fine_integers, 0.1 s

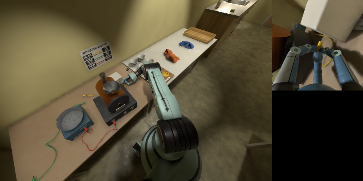R 550 -157 46, 23 91 -35, -9 -34 -94, 12, tips 0 -10 141, 1 11 144, 18 -10 95. Base. Camera 25 160 772, 42 -40 -82, -68 -73 0
54959,-15679,4564,-19170,2370,-1600,1164,0,-1035,14071,60,1067,14374,1780,-1000,9521,0,0,0

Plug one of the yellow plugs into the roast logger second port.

55383,-14437,4011,-18775,2187,-1293,0,0,100,13362,-336,-520,13753,1775,-999,9516,6,21,0
